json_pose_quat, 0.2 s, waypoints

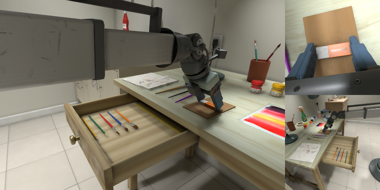R 185 -917 115, -2 -58 -81, -100 4 0, 61. Camera -124 -437 345, 77 -52 -37, -56 -83 1
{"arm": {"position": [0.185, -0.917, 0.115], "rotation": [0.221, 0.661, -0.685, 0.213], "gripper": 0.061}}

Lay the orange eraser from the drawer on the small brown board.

{"arm": {"position": [0.184, -0.917, 0.116], "rotation": [0.226, 0.657, -0.686, 0.216], "gripper": 0.084}}
